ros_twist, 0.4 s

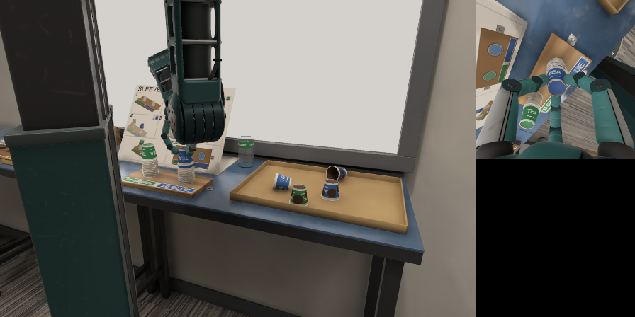R 101 308 113, 0 0 -100, -64 -77 0, 31, tips 0 -22 152, 21 12 152, -21 12 152. Base. Camera -27 -532 356, 31 90 -31, 94 -33 -1

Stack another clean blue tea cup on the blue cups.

twist: {linear: {x: 0.001, y: 0.001, z: -0.015}, angular: {x: 0.00, y: 0.00, z: 0.00}}
gripper: {position: 0.033}
thumb: {thumb_x: 0.000, thumb_y: -0.010, thumb_z: 0.003}
index: {index_x: 0.015, index_y: 0.006, index_z: 0.003}
middle: {middle_x: -0.012, middle_y: 0.007, middle_z: 0.004}
cmd_vel: {linear: {x: 0.000, y: 0.000}, angular: {z: 0.000}}
